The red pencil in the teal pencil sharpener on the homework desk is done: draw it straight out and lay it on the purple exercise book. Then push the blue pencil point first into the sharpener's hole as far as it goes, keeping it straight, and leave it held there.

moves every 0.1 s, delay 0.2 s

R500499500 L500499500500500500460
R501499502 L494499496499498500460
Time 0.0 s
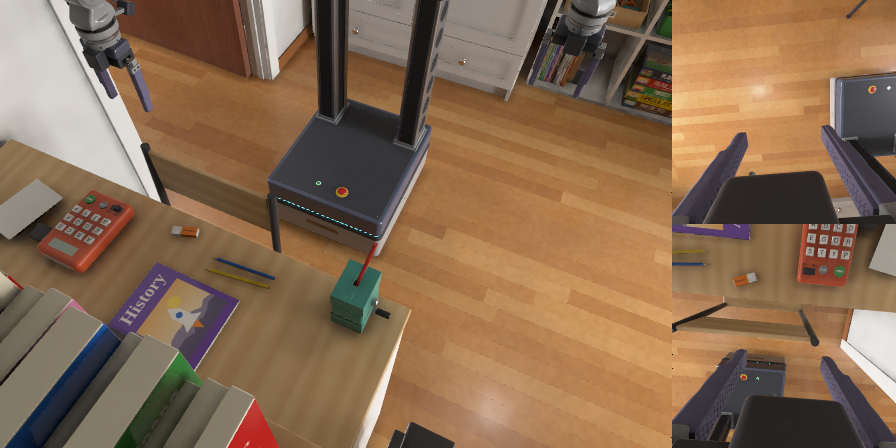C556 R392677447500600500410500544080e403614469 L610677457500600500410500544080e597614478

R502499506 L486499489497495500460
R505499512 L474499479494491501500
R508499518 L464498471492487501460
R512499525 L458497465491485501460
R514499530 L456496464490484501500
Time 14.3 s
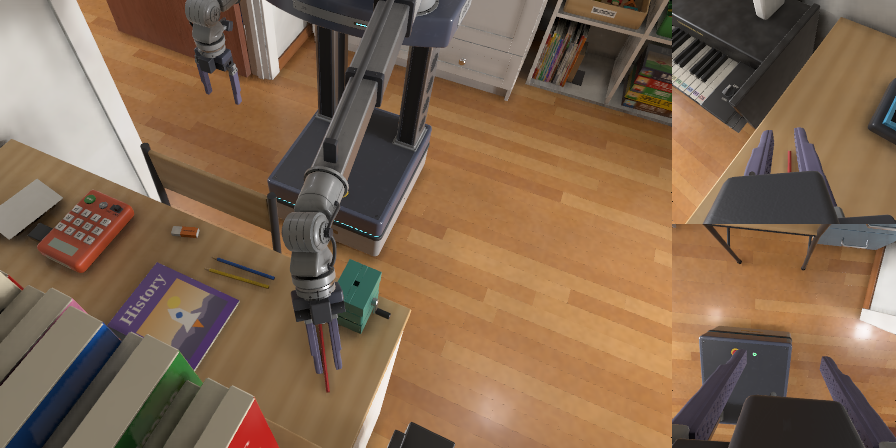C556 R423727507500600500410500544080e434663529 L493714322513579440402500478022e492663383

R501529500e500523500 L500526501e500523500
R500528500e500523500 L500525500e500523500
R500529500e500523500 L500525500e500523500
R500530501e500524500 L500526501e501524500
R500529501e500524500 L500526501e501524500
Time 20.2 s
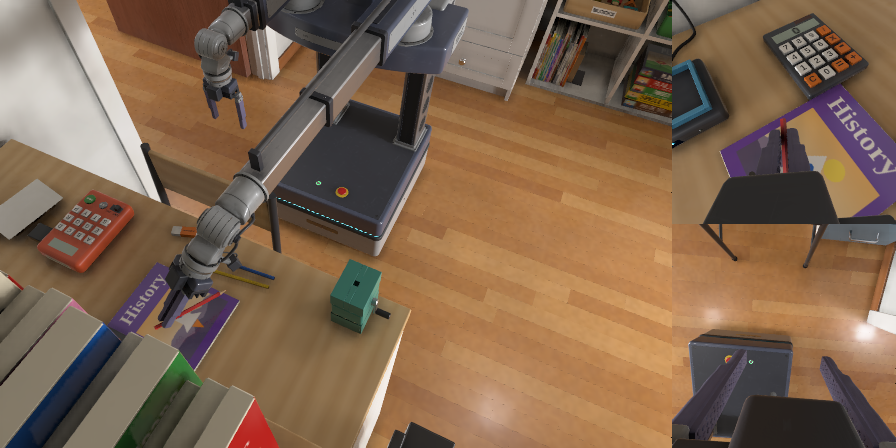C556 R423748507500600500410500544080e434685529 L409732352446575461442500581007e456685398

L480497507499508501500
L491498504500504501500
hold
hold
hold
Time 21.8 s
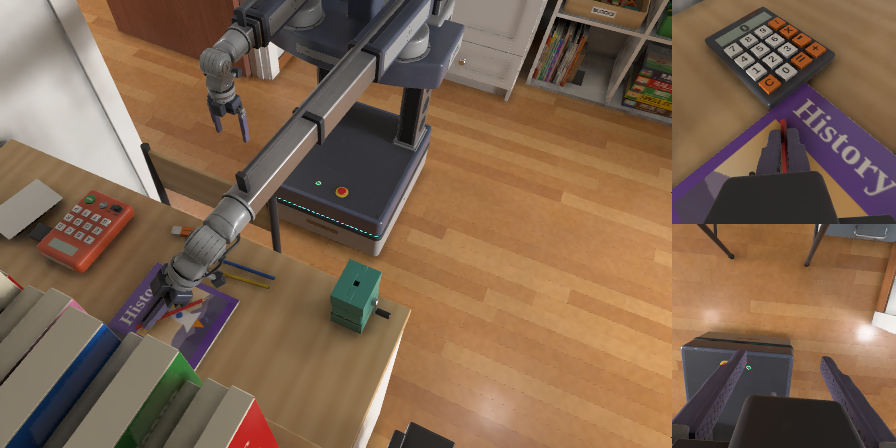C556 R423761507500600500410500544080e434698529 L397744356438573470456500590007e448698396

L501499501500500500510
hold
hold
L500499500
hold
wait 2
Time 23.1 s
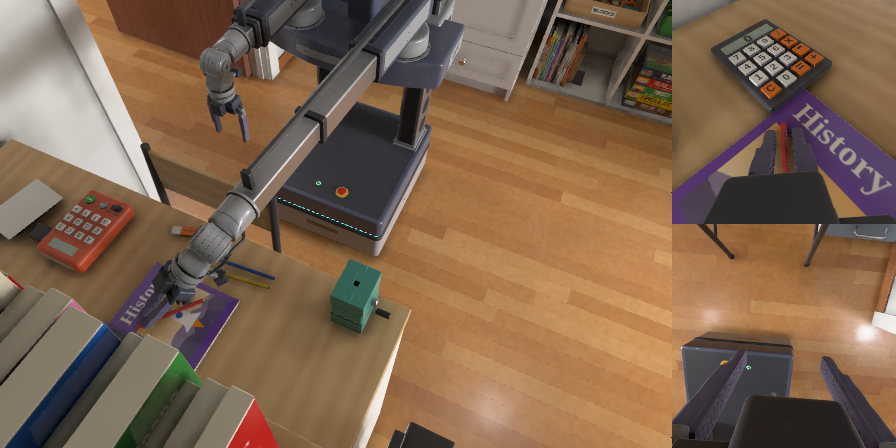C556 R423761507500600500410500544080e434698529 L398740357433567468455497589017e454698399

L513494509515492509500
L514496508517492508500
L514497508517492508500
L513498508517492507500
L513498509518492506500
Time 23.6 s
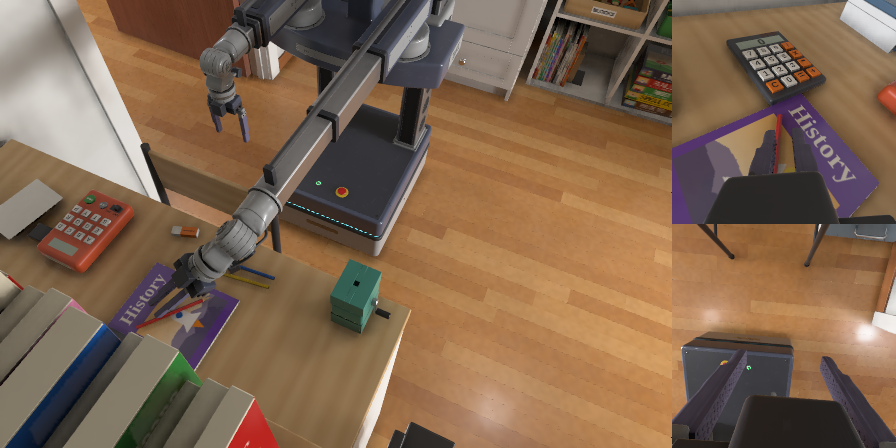C556 R423761507500600500410500544080e434698529 L405737361426561473446468578017e464698400

L514498508518492506500
L514498508518492506500
L513498509518492505500
L513499509518493504500
L514499508518493504500
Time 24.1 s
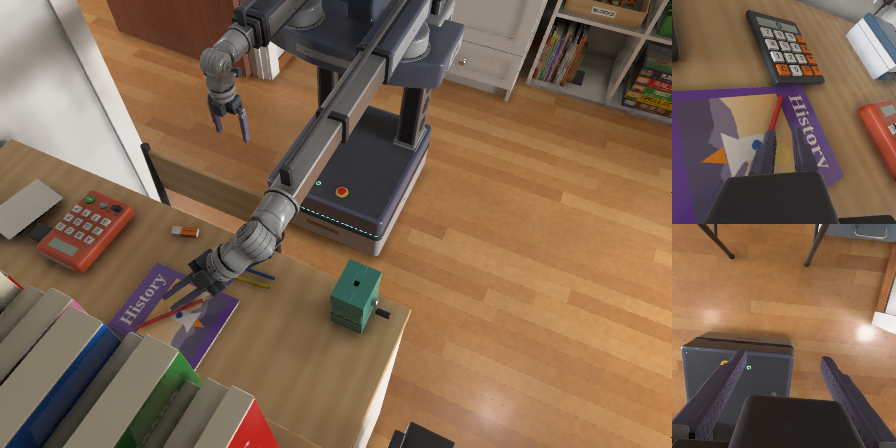C556 R423761507500600500410500544080e434698529 L411736365423560480441443558017e470698400

L514498507518492504500
L513499508518492503500
L513499509518492502500
L513499508519492502500
L514499508519492502500
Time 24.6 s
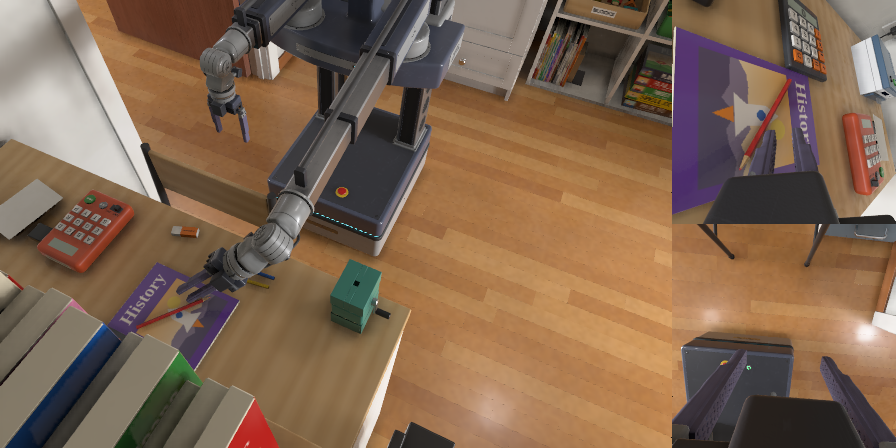C556 R423761507500600500410500544080e434698529 L418736369421560489439425525017e478698399

L514499509519492501500
L514500509519492501500
L513500509519492500500
L513500508518493500500
L514500508518493499500
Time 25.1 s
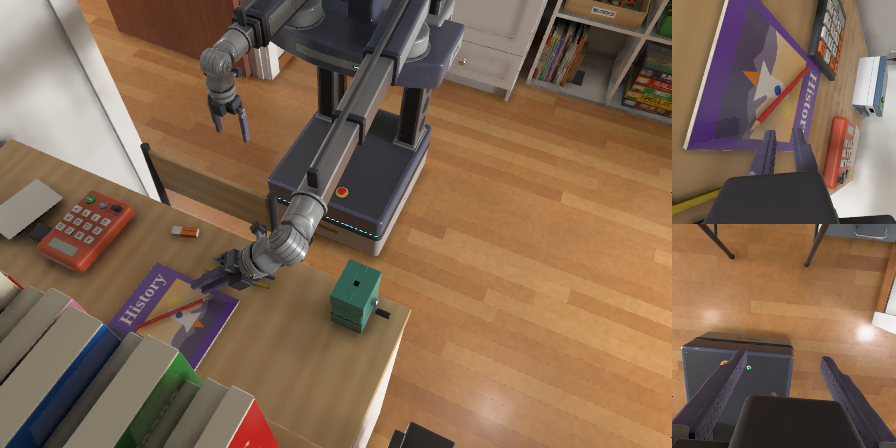C556 R423761507500600500410500544080e434698529 L425736373420560497440420493017e484698398

L514500508518492499500
L513500509518492498500
L513500509518492498500
L514501508519492497500
L515501508519491497500
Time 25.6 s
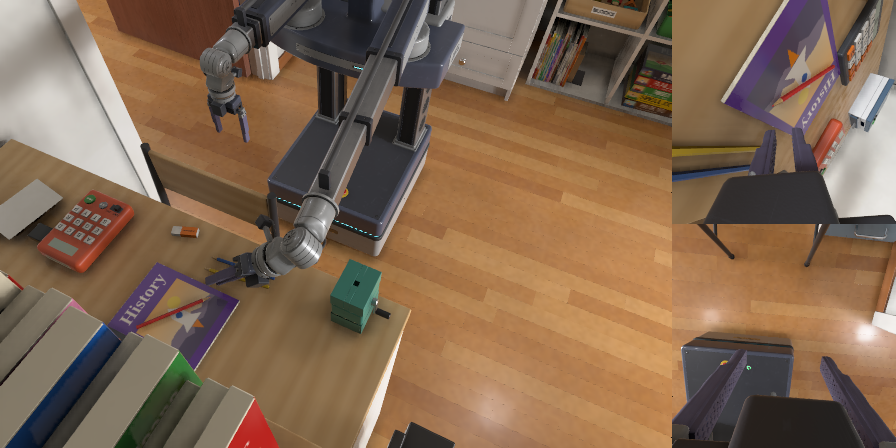C556 R423761507500600500410500544080e434698529 L431737377421561506442429460017e489698397

L514501509518492496500
L513501509517492496500
L513502509517492495500
L514502509517491495500
L514502509517491494500
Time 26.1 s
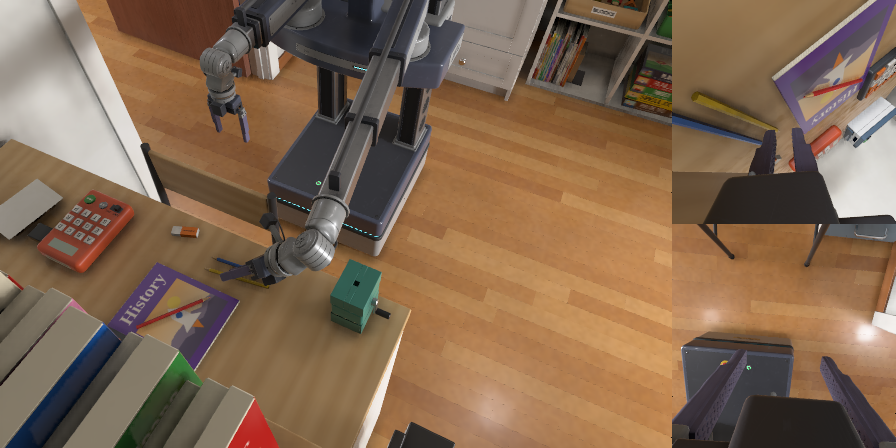C556 R423761507500600500410500544080e434698529 L438738381424563514446450432017e494698396

L514502508517491494500
L514503508517491493500
L514504508516491492500
L513504508515491492500
L510504507511493493500
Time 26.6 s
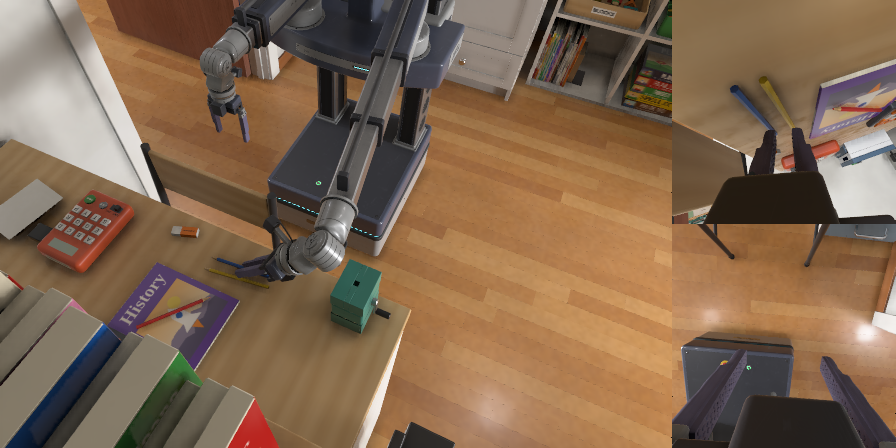C556 R423761507500600500410500544080e434698529 L445740385427565521455479413017e498698396

L507503505507495495500
L504501503504498497500
hold
hold
hold
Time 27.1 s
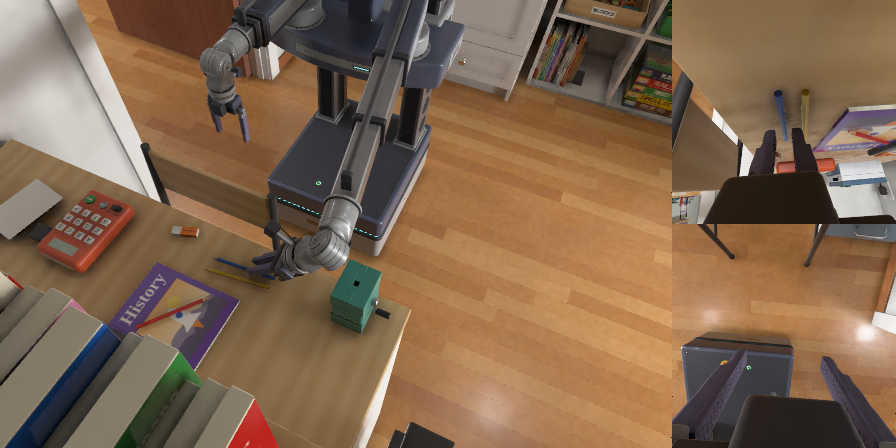C556 R423761507500600500410500544080e434698529 L450742388432569526464499407017e500698396

L500502500499500498500
L500505500499500496500
L499508501498500495500
L499509501497500494500
L499508501498500495500
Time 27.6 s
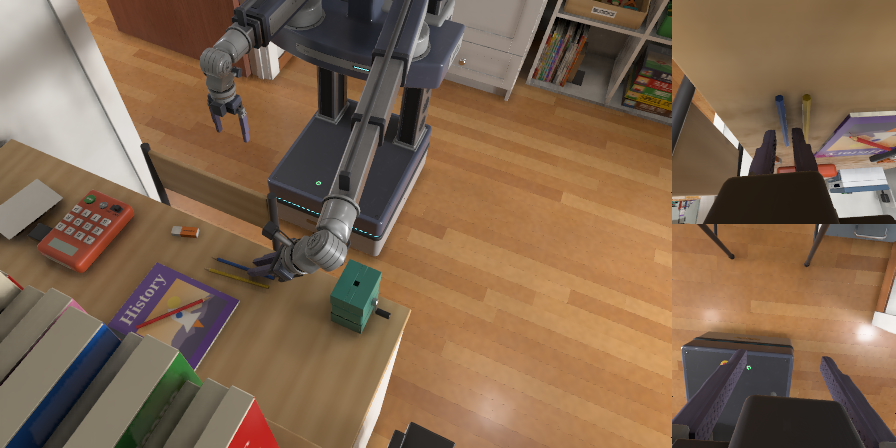C556 R423761507500600500410500544080e434698529 L450744388435572525464500407017e498698396

L500505500499500496500
L500502500
hold
hold
L500499501500500500483
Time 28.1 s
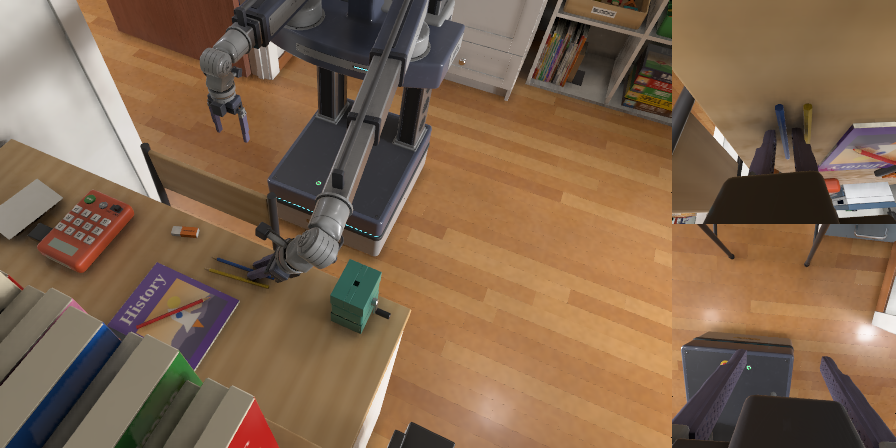C556 R423761507500600500410500544080e434698529 L450746388440576523464500407017e495698397

hold
hold
hold
hold
hold
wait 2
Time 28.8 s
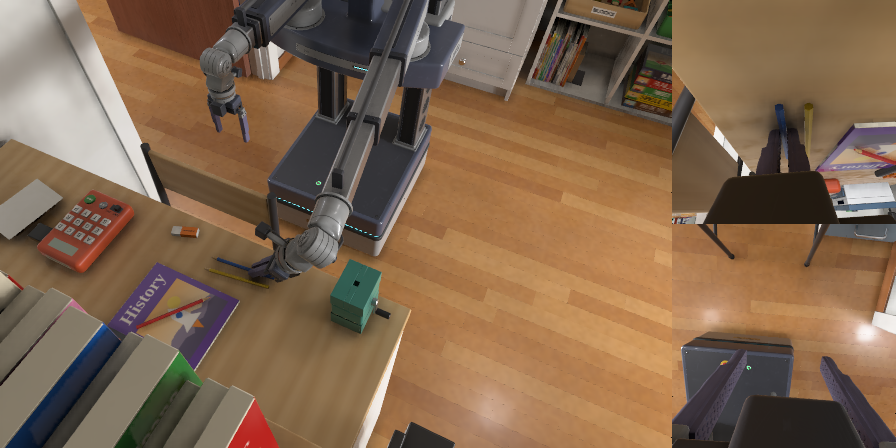C556 R423761507500600500410500544080e434698529 L450746388440576523464500407007e495698397

R500498501 L500498500
R500494501e500495500 L500494500e501495500
R500489500e500489500 L501488500e501489501
R500482500e500483500 L501482500e501483501
R500477500e500479500 L500477500e501479501
R500472501e500477500 L500472501e502477500
R500468501e500476500 L500468501e504476500
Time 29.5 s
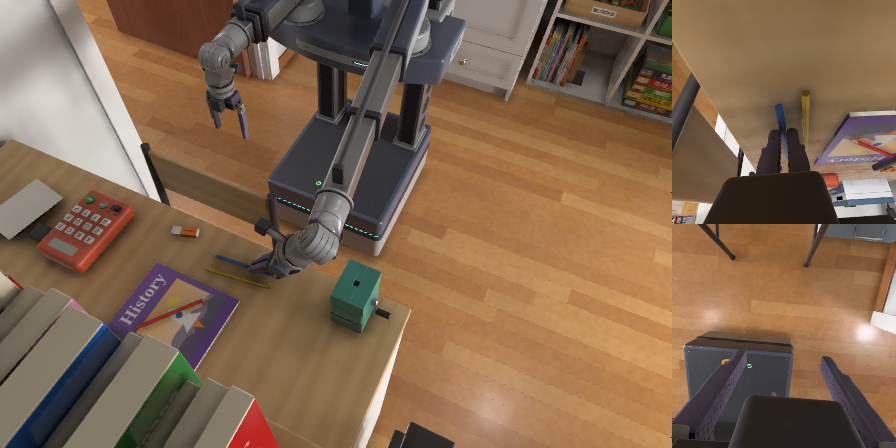C556 R423755507500600500410500544080e434692529 L450740388440576523464500407007e495692397

R500468500e500476500 L500469501e504476500
R500469500e500477500 L500471500e501477500
R500468500e500476500 L500471500e501476500
R500469501e500476500 L500471500e501476501
R500469501e500476500 L500472501e500476501
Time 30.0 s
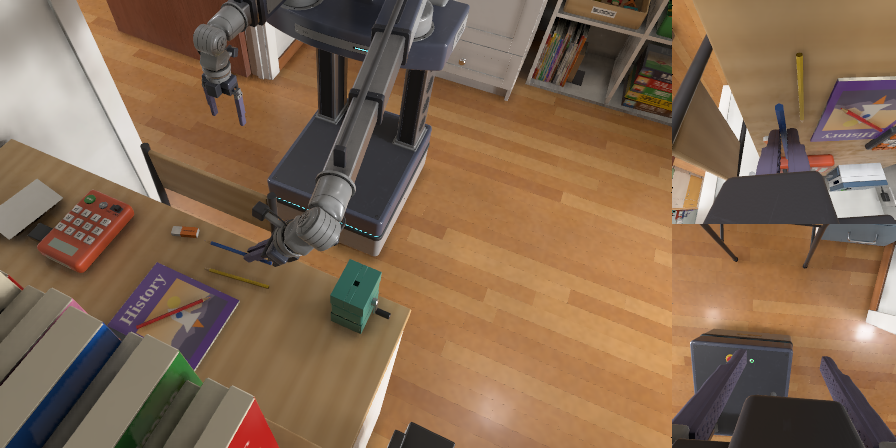C556 R423742507500600500410500544080e434680529 L450727388438575524464500407007e496680397

R500468500e500476500 L500471501e501476501
R500469500e500477500 L500472501e501477501
R500469500e500476500 L500472500e501476501
R500469501e500476500 L500472500e500476501
R500469501e500476500 L500472500e501476501
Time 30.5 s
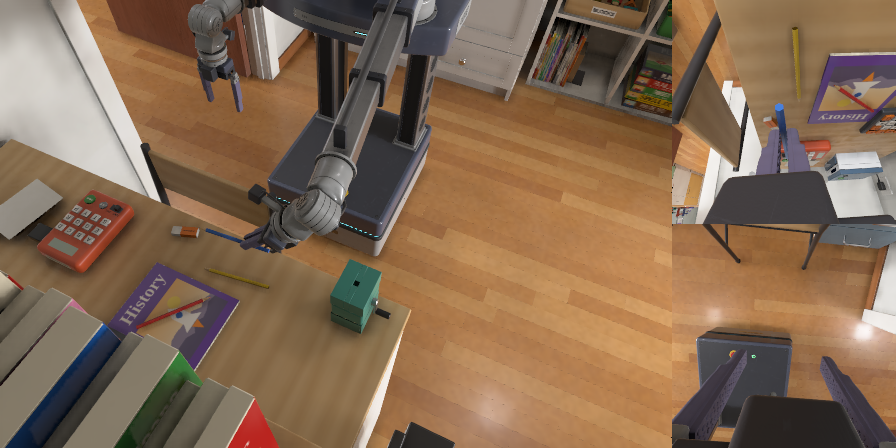C556 R423731507500600500410500544080e434670529 L450716388438575524464500407007e496670397

R500468501e500476500 L500471501e501476501
R500469500e500477500 L500472501e501477501
R500469500e500476500 L500472501e501476501
R501471500e500477500 L500474500e500477501
R501474501e500476500 L500477500e498476502
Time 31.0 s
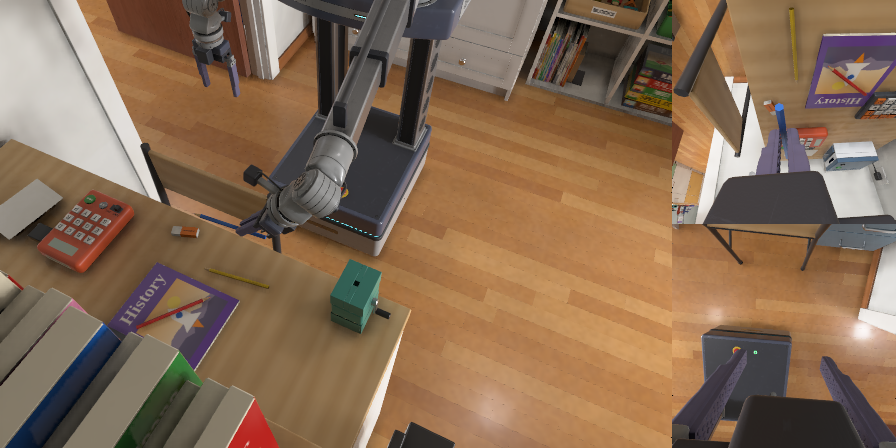C556 R423717507500600500410500544080e434655529 L450702388438575524464500407007e496655397

R500480501e500481500 L500483501e498481502
R500489500e500490500 L500490501e499490502
R500497500
hold
hold
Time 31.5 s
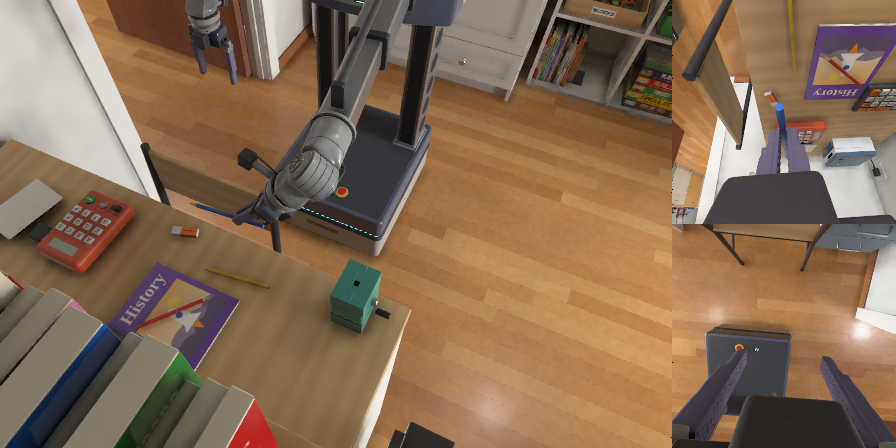C556 R423710507500600500410500544080e434647529 L450695388440576523464500407007e495647397

hold
L503498499496501502500
L507498497492503503500
L512498496488505505500
L514497495485507505500
L515497494483507505500
L516497493482507505500
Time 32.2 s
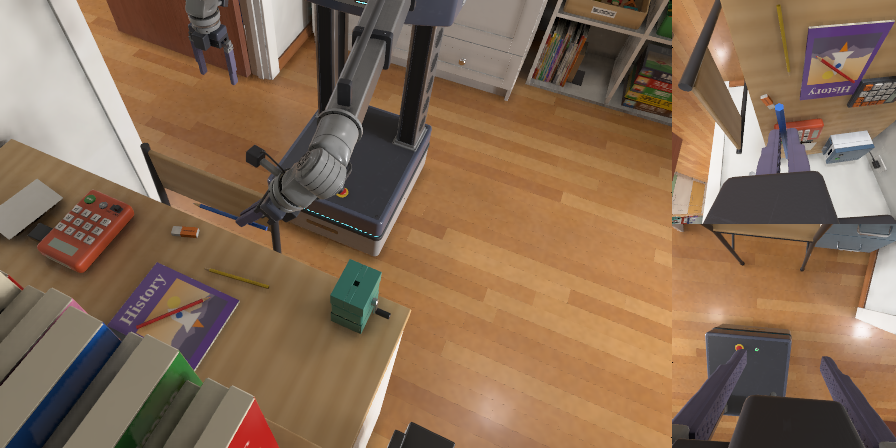C556 R423710507500600500410500544080e434647529 L453695387437576517460487409007e501647400

L517497493482507504500
L516497494482507503500
L516497494482507502500
L516496494481507501500
L516496493481507501500
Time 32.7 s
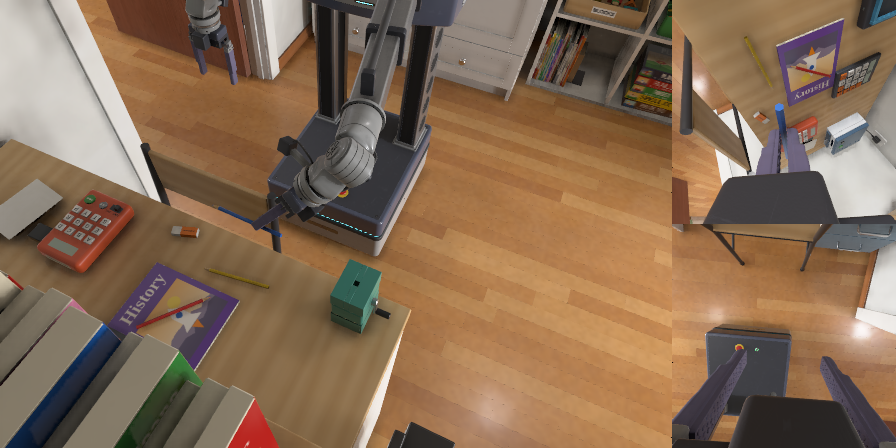C556 R423710507500600500410500544080e434647529 L461694383433574502451458424007e510647407

L516497494481507500500
L516497493482506498500
L516497493482506498500
L516497494482506497500
L516497494481506496500
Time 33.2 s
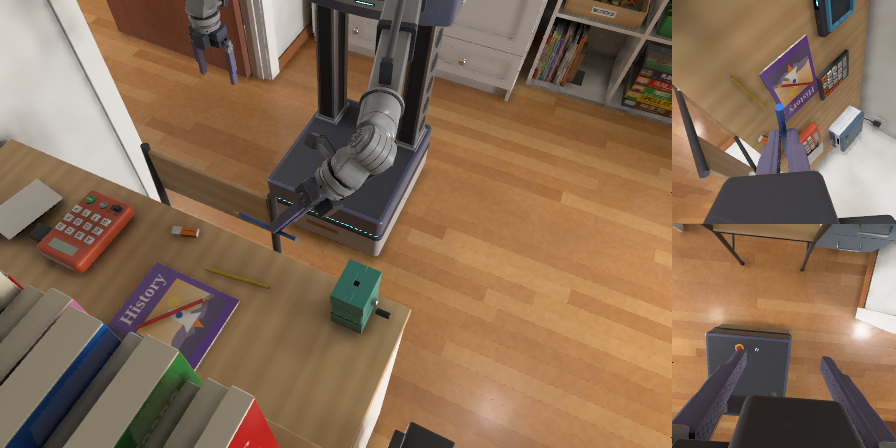C556 R423710507500600500410500544080e434647529 L469693379432572486443437448007e517647413

L517497494481506495500
L517497493482506494500
L517497493483506494500
L517497494483505493500
L517497494483505492500
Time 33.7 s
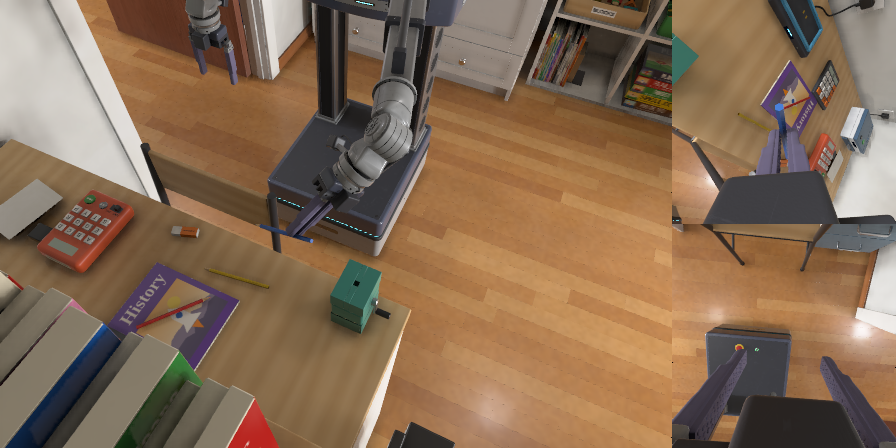C556 R423710507500600500410500544080e434647529 L478692376436571470433429477007e523647419

L516497494483505491500
L516497494483505490500
L517497494484505489500
L517497494485505489500
L517496494485505488500
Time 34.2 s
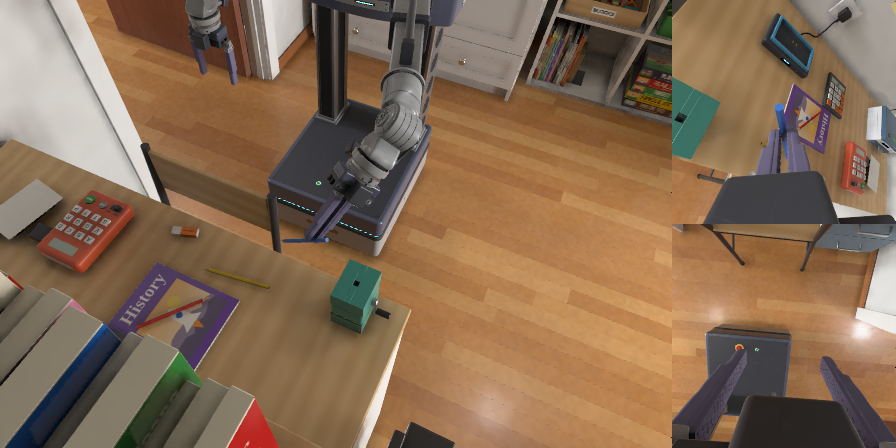C556 R423710507500600500410500544080e434647529 L485691373442569457423436502007e526647425

L517496494485505488500
L517497494486505487500
L517497494487505486500
L517497495487504485500
L517497495488504485500
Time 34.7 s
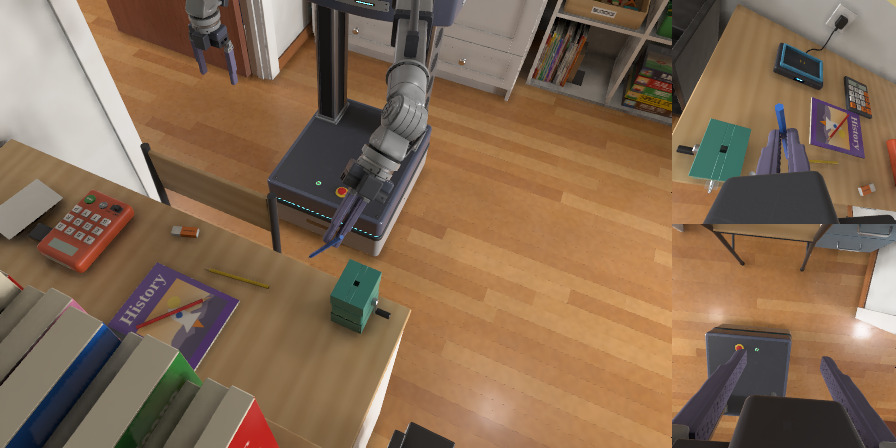C556 R423710507500600500410500544080e434647529 L495689369453567443412460525007e528647430

L517497495489504485500
L516497494490504485500
L515497495491504485500
L511497497493503489500
L507498498496501493500
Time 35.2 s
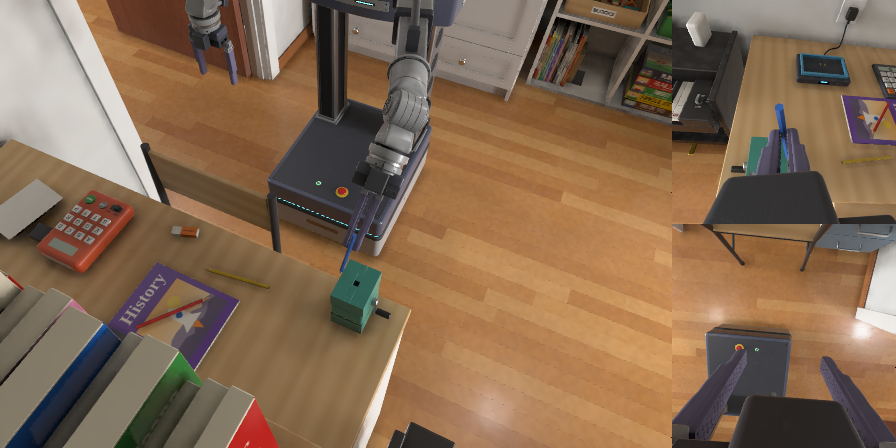C556 R423710507500600500410500544080e434647529 L504688366465565433408490538007e529647433

L504498499498500496500
hold
hold
hold
R500502500 L500502501
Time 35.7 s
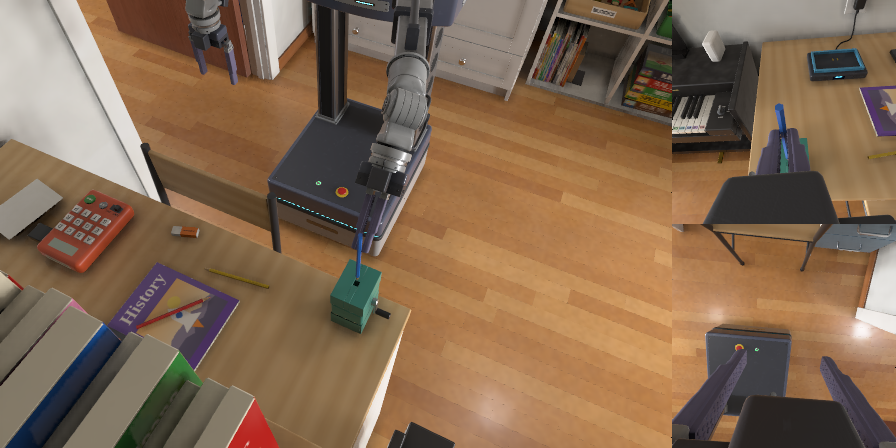C556 R423710507500600500410500544080e434647529 L506688365470565430408501540007e529647434

R500508500e500509500 L500508501e501509500
R500517500e500517500 L500516500e501517499
R500523501e500522500 L500522500e501522499
R500523501e500524500 L500523500e501524500
R500518500e500519500 L500518501e501519500
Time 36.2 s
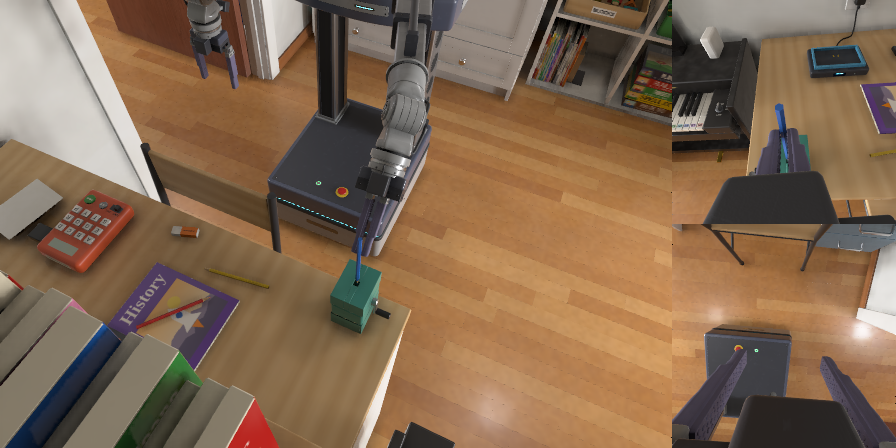C556 R423714507500600500410500544080e434650529 L506692366470565430408501540007e529650434

R500510500e500510500 L500509501e501510500
hold
hold
hold
L499499500
hold
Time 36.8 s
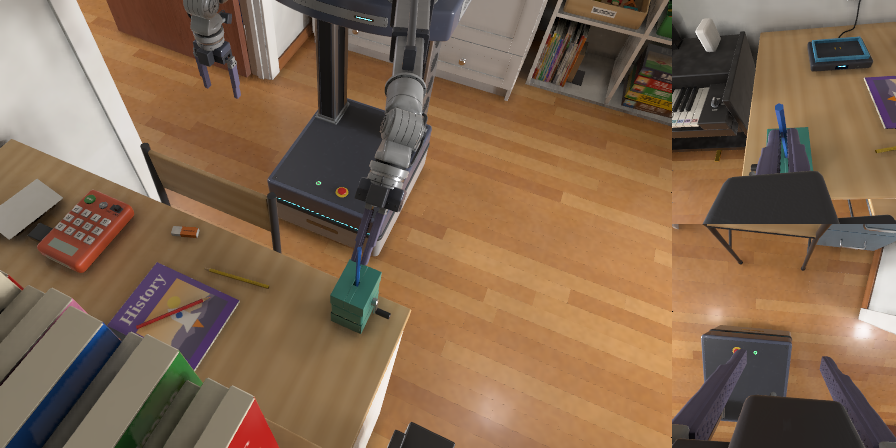C556 R423721507500600500410500544080e434658529 L506699366470565430408501540007e529658434

L500500499501500501500
L501501497502500501500
L501502496503500501515
L501501498502500501500
hold
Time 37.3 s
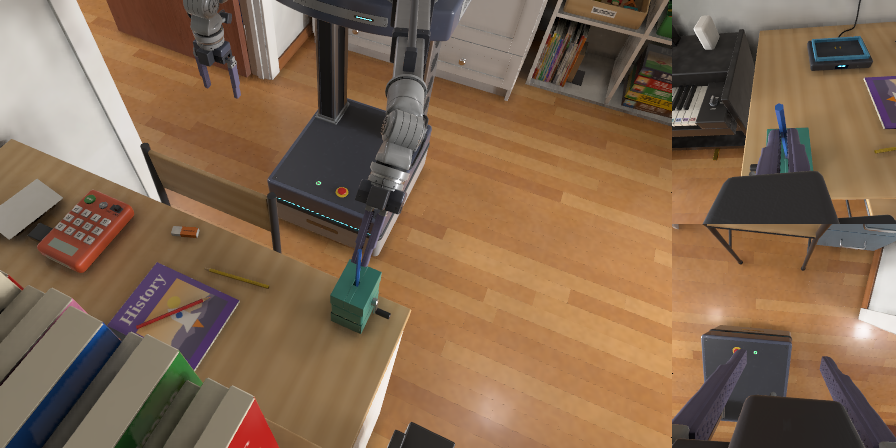C556 R423721507500600500410500544080e434658529 L506700365470566431408499540007e529658432

hold
hold
hold
L501499504500500500523
L504499512
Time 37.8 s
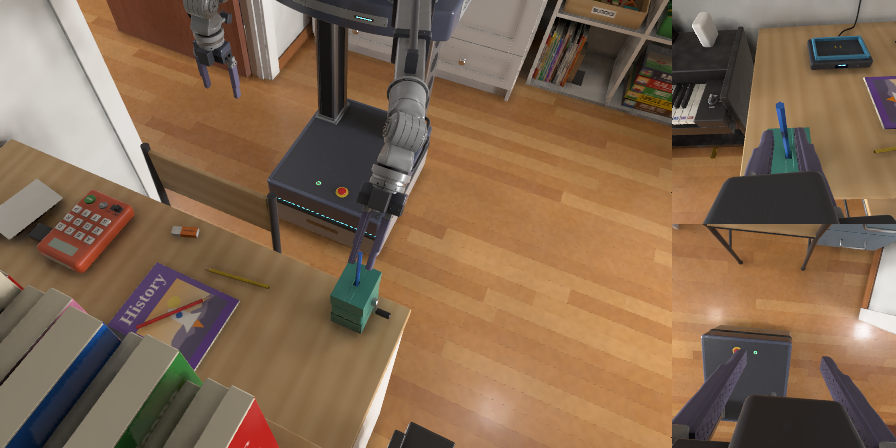C556 R423721507500600500410500544080e434658529 L507700364469566432408498539022e530658432

L510499523
L515499535
L519499542
L520499543
L517499538
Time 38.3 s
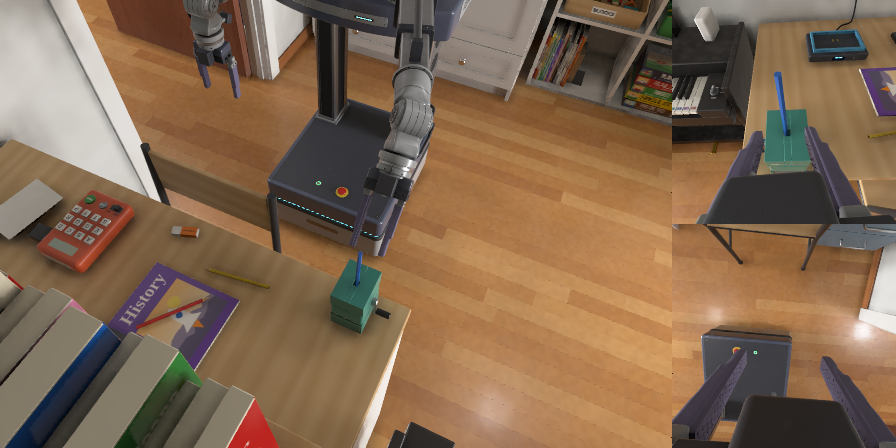C556 R423721507500600500410500544080e434658529 L512700377469566432408498539045e534658445

L511499527
L507500516
hold
hold
hold
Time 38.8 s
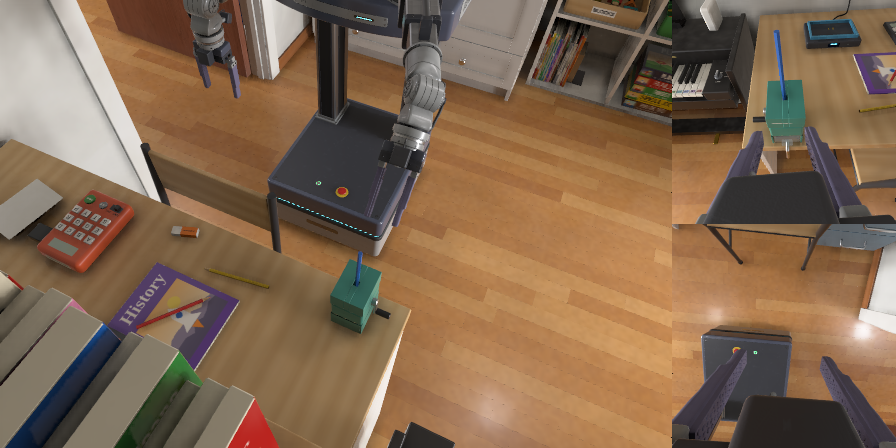C556 R423721507500600500410500544080e434658529 L518700390469566432408498539045e539658457

hold
hold
hold
hold
hold
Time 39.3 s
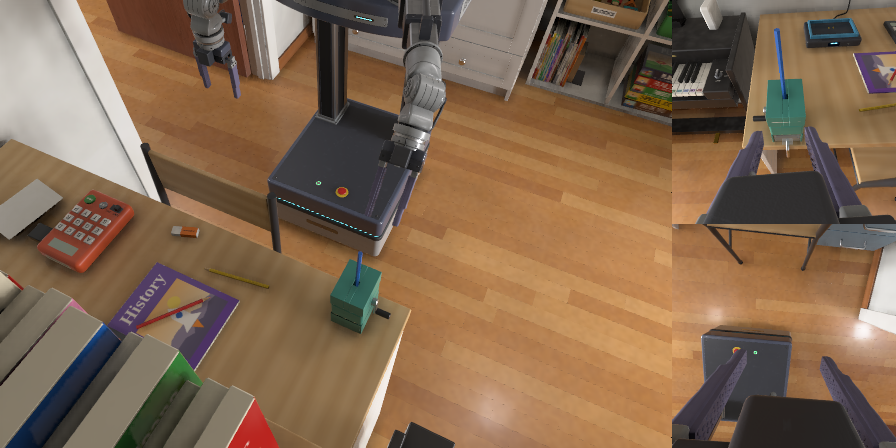C556 R423721507500600500410500544080e434658529 L518700389469566432408498539045e539658457

hold
hold
hold
hold
hold
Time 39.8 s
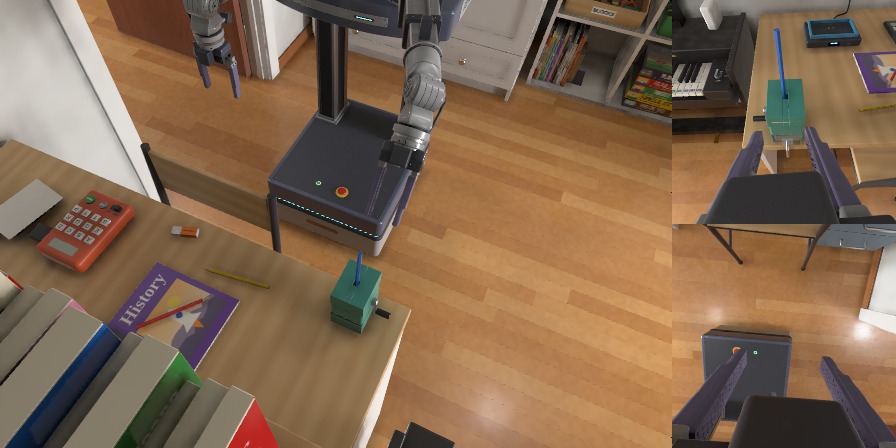C556 R423721507500600500410500544080e434658529 L518700389469566432408498539045e539658457

done
